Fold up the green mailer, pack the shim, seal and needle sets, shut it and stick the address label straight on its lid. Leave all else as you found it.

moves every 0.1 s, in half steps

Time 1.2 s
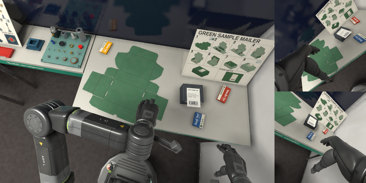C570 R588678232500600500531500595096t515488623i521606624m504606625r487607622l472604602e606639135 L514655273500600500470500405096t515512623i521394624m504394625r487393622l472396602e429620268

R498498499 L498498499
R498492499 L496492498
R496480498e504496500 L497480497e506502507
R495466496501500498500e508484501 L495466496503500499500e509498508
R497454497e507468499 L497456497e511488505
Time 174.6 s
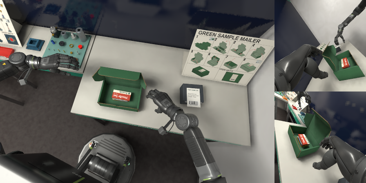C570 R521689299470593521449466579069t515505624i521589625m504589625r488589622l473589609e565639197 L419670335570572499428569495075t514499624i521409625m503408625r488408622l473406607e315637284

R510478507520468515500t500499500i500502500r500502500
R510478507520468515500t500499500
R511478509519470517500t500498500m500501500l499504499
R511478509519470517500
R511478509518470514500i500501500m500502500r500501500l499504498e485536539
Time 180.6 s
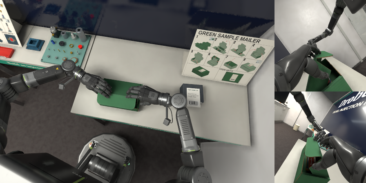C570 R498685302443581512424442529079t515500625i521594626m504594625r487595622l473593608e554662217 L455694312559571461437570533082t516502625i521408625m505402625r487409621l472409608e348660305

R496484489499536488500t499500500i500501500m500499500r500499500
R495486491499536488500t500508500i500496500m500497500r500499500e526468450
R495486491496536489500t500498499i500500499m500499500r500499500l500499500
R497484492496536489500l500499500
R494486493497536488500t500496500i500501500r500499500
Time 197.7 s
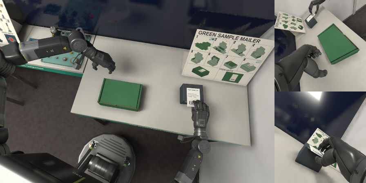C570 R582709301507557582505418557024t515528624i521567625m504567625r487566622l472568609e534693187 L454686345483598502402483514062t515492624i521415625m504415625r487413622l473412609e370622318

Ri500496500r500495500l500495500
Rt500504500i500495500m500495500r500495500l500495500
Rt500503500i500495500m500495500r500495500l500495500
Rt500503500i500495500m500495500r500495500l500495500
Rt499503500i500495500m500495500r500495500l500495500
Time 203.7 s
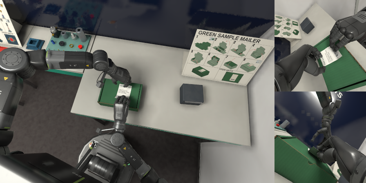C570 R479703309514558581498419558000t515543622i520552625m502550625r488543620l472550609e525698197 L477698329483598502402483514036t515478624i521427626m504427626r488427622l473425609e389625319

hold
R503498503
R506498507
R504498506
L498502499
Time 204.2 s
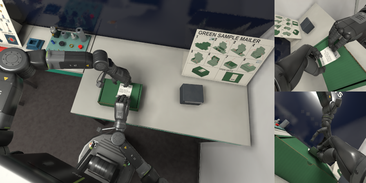C570 R480703310514558580498419558000t515543622i520552625m502550625r488543620l472550609e526698197 L477698329483598502402483514036t515478624i521427626m504427626r488427622l473425609e389625319

Rt499526487i499478488m504488492 L500526496
L500548491
L499544493
L499526497
L500514500
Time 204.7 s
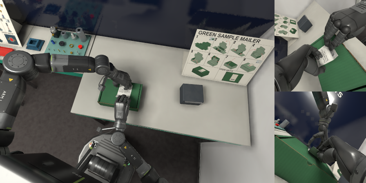C570 R480703310514558580498419558000t515542623i520552625m502550624r488543620l472550609e525698197 L477706328483599502402483514034t515478624i521429625m504429625r488427622l473425609e390630319

R500500500 L498516499i500499500
Lm499498500
Rt498520491i499483492m503490494 L496514500501500503500i500497500
Rt499507498i500494498m501497499 Li500496501
Rt500499500i500501500m500501500r500501500l500501500 Li500495501m500496501
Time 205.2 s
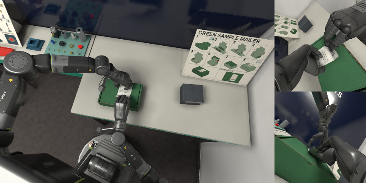C570 R480703310514558581498419558000t515542623i521553626m502550625r488543620l472550609e525698197 L478706328484599502402484514033t515478624i521431624m504429624r488427622l473425609e390630319

Rt500499500i499501500m500501500r500502500l500502500 Li500494501
Rt500498499i499502499m500502499r500503500l500503500
Rt500498500i499502500m500502500r500503500l500503500 Li500493502m500496502
Rt500494500i500506500m499507500r499508501l500507500 Lm500496502
Rt500489501i501508500m500510501r499516502l500511500 Li500493502m500495502
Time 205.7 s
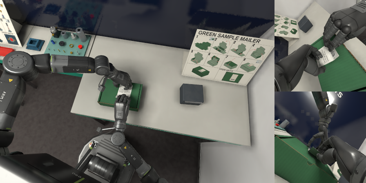C570 R480703310514558581498419558005t516537623i520558625m501556624r488550620l472556609e525698197 L477706328484599503402484514034t515478624i521430625m504428625r488427622l473425609e390630319

Rt499487501m501509501r500513501l500508500 Li500492501
Rt499489501m502505501r500509501l500507500
Rt499492501m502502500r500505500l500504500 Li500491501
Rt498495501 Lm500495502
Rt498498501m501500500
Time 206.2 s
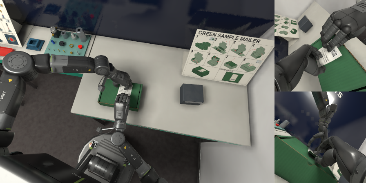C570 R479703310514558581498419558024t516524625i521563625m503563625r487563621l472565609e525698197 L477706328485599503402484514035t515478624i521429625m504428625r488427622l473425609e390630319

Li500491501
Rt498501500
R501500498t498502500 Li500490501
R498498484t498503500 Lm500495502
R499492467t498501499i500503500m500502500r500502500l500502500
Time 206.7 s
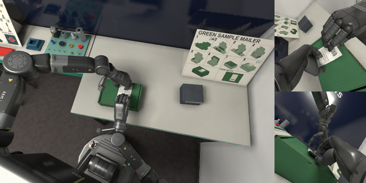C570 R479703309514558581498419558022t514526625i521563625m504563625r487564621l472565609e525698196 L477706328485599502402484514036t515478624i521428625m504428625r488427622l473425609e390630319

R508482451t498501499
R522474444t499500499i500503500m500503500r500503500l500503500 L494512499i500491501
R539468445t499499499i500503500m500504500r500503500l500504500e551466454 L489492486502506505500m499495502
R559468456t501498500i500503500r500503500 L487474470500514504500i499495501e491472500
R576464472t501498500i500504500m500504500r500504500l500504500 L491484461499516502500i499502501m500499501e497482501
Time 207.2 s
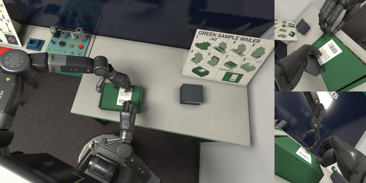C570 R490696296514558581498419558029t514524624i521568625m504568625r487568621l472570609e535691185 L476703324484599504404483520043t515479624i521419626m504423627r488427622l473425609e389628319

R588462479m500503500r500504500l500503500 L492506464499516502500i500507500m500504499
R593460482t501497500i500504500m500504500r500504500l500504500 L493520475i500507499m500505498
R588462484 L498518490i500505499
R552476490 L499516497
R519490497t500499500 L496518500
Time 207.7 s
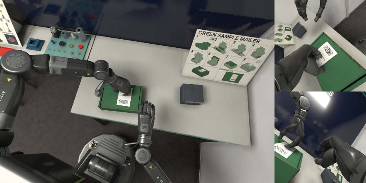C570 R510688292513558581498419558036t515521624i521572625m504572625r487573621l472575609e549674175 L476706319484599504405483526035t515479624i521429625m504428625r488427622l473425609e389628319

hold
L491512500501502503500
L489488491501506503500i500497501m501499501
L488468477501510503500i501497501m501499501
L490470463502514501500
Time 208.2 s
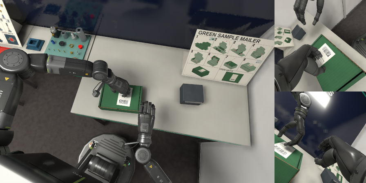C570 R510688293514558581498419558036t515521624i521572625m504572625r487573621l472575609e549674175 L475704317484599505406483529036t515479624i521427626m504427625r488427622l473425609e387627319

L491492455500518500500i500500499
L492514468499512502500i500501500
L496524489
L498522499
L499516502
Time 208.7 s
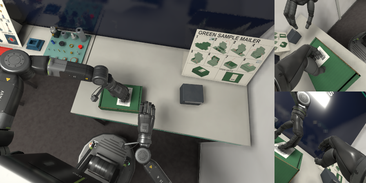C570 R510688293514558581498419558036t515521624i521572625m504572625r487573621l472575609e549674175 L474706311484598507409482537035t515479624i521429626m505428625r488427622l473425609e388628319

L497512501m499500500
L496516500i499498500
L495516502m499498500
L492510503
L482482507i500495501m500496501
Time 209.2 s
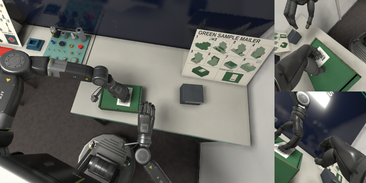C570 R510688292514558581498419558036t515521624i521572625m504572625r487573621l472575609e549674175 L474706311484599506409483537035t515479624i521429625m503428625r488427622l473425609e388629319

L469452511i500495501
L448438514i500499500m500499500
L427446516i500501500m500501500
L418454519
L417456520
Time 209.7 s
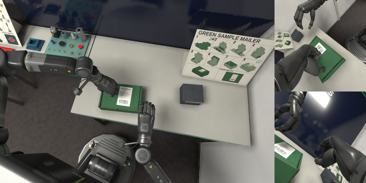C570 R510688293514558581498419558036t515521624i521572625m504572625r487573621l472575609e549674175 L459694315484598507409483537036t515479624i521427625m504427625r488427622l473425609e372622318

L416456522
L424458519
L454474510
L483490504
hold
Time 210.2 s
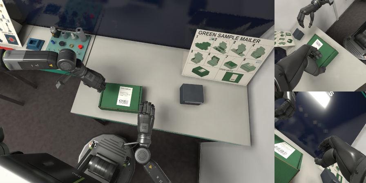C570 R509688292514558581498419558036t515521624i521572625m504572625r487573621l472575609e549674175 L444686319484598507409483537036t515479624i521427625m504427625r488427622l473425609e357619315

hold
hold
hold
R498500499
L500500500
R500502500
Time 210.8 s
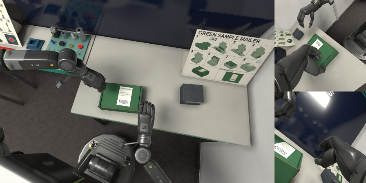C570 R509688293514558581498419558036t515521624i521572625m504572625r487573621l472575609e549674175 L445687319484598507409482537036t515479624i521427625m504427625r488427622l473425609e357619315

R500500500
hold
hold
L535514509500496500500
L573530517500490500500e576504520
L591538520500486500500
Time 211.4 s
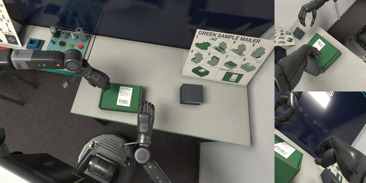C570 R509688292514558581498419558036t515521624i521572625m504572625r487573621l472575609e549674175 L452690321483598506408482534036t515479624i521427625m504427625r488427622l473425609e365620317

L591536520501486498500
L590538520501486498500
L586538518501488498500
L565544511501492498500
L541546505
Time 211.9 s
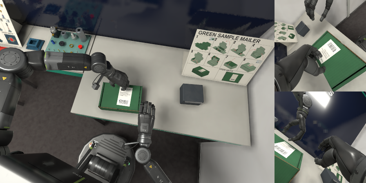C570 R510689293514558580498419558036t515521624i521572625m504572625r487573621l472575609e549674175 L475701325483598504404483524036t515479624i521427625m504427625r488427622l473425609e388626319

L517538501
L504524502
L497514501
L494516499
L493516501
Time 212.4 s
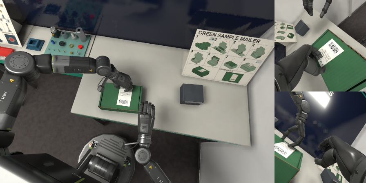C570 R510689292514558581498419558036t515521624i521572625m504572625r487573621l472575609e549674175 L478706326485599504404484523034t515479624i521430625m504429625r488427622l473425609e391630319

L492512499i500497501m501498501
L490492483500502504500m501497501
L487472459500508504500i500496501
L489470430502514501500
L488486412500516500500i501500500m499500500
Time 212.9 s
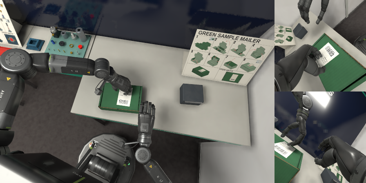C570 R510689293514558580498419558036t515521624i521572625m504572625r487573621l472575609e549674175 L477703318484599505406483528037t515479624i521426626m505427626r488427622l473425609e389626319

L490508428500512500500i500501500
L493522460500508500500m500501500
L497524486m500501500
L497520497
L497514501
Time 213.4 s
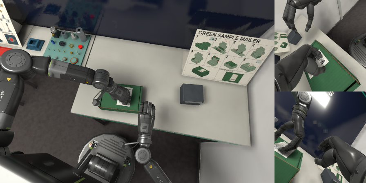C570 R510689293514558581498419558036t515521624i521572625m504572625r487573621l472575609e549674175 L476707307484599507408483535035t515479624i521428625m504428625r488427622l473425609e390627319

L495516502499500502500i500499500
L493518501
L490512502m500498501
L481484505i500496501m500497501
L466456507m500497501
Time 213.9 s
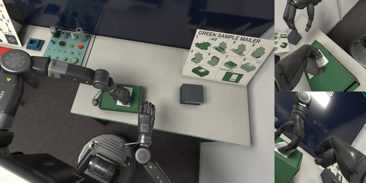C570 R510689292514558581498419558036t515521624i521572625m504572625r487573621l472575609e549674175 L475706307484599506408483535036t515479624i521428625m504428625r488427622l473425609e388627319

L444442513i500499500
L424448515i500501500m500500499
L414456517m500501500e414472493
L414460517e414474486
L414460517
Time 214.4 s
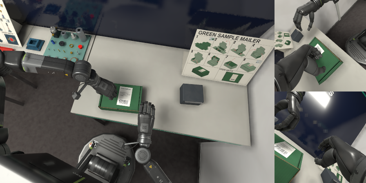C570 R510689293514558580498419558036t515521624i521572625m504572625r487573621l472575609e549674175 L456694311484598506408483535036t515479624i521427625m504427625r488427622l473425609e368619318

L416458518
L414462517
L421462516
L450476509
hold
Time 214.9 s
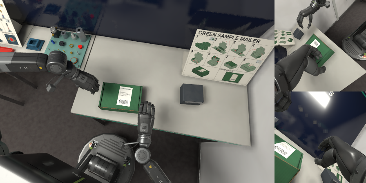C570 R509689293514558581498419558036t515521624i521572625m504572625r487573621l472575609e549674175 L436684316484599506408483535036t515479624i521427625m504428626r488427622l473425609e348617311

hold
hold
hold
hold
hold
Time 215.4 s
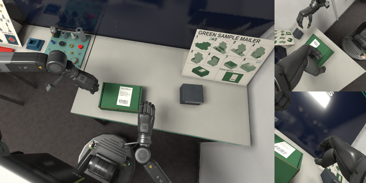C570 R510689293514558581498419558036t515521624i521572625m504572625r487573621l472575609e549674175 L436684316484598506408483535036t515479624i521427625m504428626r488427622l473425609e348617311

hold
hold
hold
hold
hold
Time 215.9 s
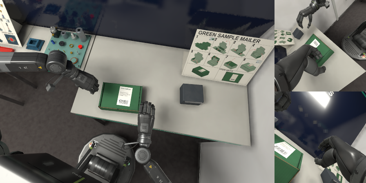C570 R509689293514558581498419558036t515521624i521572625m504572625r487573621l472575609e549674175 L436684316484598506408483535036t515479624i521427625m504428626r488427622l473425609e348617311

hold
hold
hold
hold
hold
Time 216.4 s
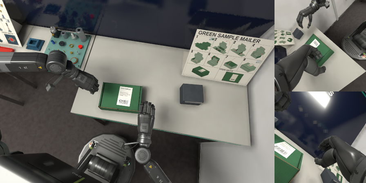C570 R509689293514558581498419558036t515521624i521572625m504572625r487573621l472575609e549674175 L436684316484598506408483535036t515479624i521427625m504428626r488427622l473425609e348617311

done
